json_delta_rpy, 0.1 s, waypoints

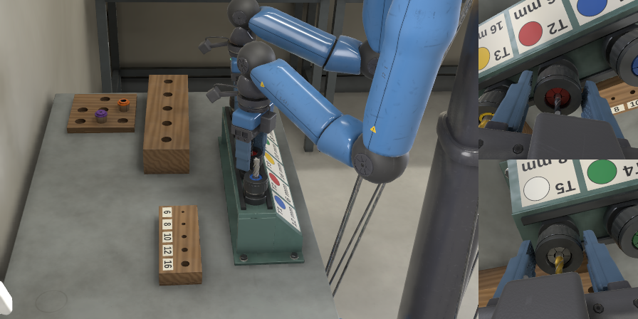R 356 -277 158, 0 0 -100, -8 100 0, 56. L 322 -25 158, 0 0 -100, 46 89 0, 57. Base. Camera 322 1205 947, 2 -84 -54, -100 -4 4

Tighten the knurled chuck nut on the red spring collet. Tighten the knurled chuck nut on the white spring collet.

{"right": {"position": {"x": 0.5, "y": 0.0, "z": 0.6}, "rotation": {"roll": 0.0, "pitch": 0.0, "yaw": 37.0}}, "left": {"position": {"x": 0.1, "y": 0.3, "z": 0.0}, "rotation": {"roll": 0.0, "pitch": 0.0, "yaw": 37.1}, "grip": 0.58}}
